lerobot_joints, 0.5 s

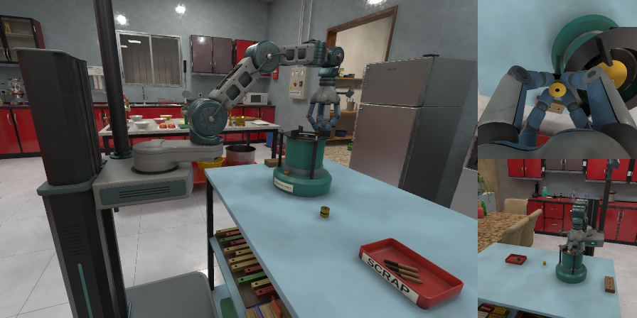R joints 10 -12 37 55 -1 87 -150, 700 -12 238, 0 0 -100, -89 46 0, 20, tips 0 -20 156, 20 0 157, 0 20 156, -20 0 157. Torso joints 579. Base. Camera 72 -758 374, 33 90 -29, 94 -34 2
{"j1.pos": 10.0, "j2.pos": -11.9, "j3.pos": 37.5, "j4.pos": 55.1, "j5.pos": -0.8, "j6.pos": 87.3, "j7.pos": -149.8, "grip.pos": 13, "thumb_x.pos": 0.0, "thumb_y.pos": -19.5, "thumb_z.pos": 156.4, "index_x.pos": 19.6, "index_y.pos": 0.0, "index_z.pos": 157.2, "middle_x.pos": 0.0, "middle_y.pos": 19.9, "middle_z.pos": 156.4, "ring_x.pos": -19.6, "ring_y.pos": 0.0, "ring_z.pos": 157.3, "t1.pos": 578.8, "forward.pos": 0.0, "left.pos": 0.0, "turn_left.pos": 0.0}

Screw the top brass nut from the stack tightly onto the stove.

{"j1.pos": 10.2, "j2.pos": -12.1, "j3.pos": 37.4, "j4.pos": 56.0, "j5.pos": -0.7, "j6.pos": 86.4, "j7.pos": -149.9, "grip.pos": 3, "thumb_x.pos": 0.0, "thumb_y.pos": -9.1, "thumb_z.pos": 151.6, "index_x.pos": -0.6, "index_y.pos": 1.0, "index_z.pos": 146.4, "middle_x.pos": 0.0, "middle_y.pos": 0.9, "middle_z.pos": 145.8, "ring_x.pos": 0.7, "ring_y.pos": 1.0, "ring_z.pos": 146.5, "t1.pos": 578.9, "forward.pos": 0.0, "left.pos": 0.0, "turn_left.pos": 0.0}
